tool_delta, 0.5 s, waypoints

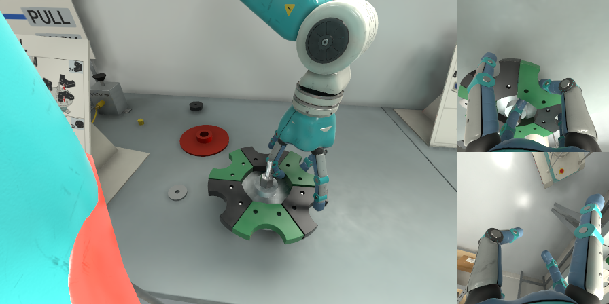R 409 196 -250, 1 100 0, 51 0 86, 46, tips 0 -29 123, 93 0 111, 0 29 123, -96 0 109. L 115 267 250, -3 100 -2, 95 3 31, 30, tips 0 22 122, 76 0 122, 0 -21 122, -76 0 121. Base. Head 50 42. Camera 339, 0 66 75, 100 0 0

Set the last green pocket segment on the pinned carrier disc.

R500500500500500500499t500500500i503500497m500500500r500500500 L501500504500500500508t500505500i500500500m500496500r500500500 B500500500
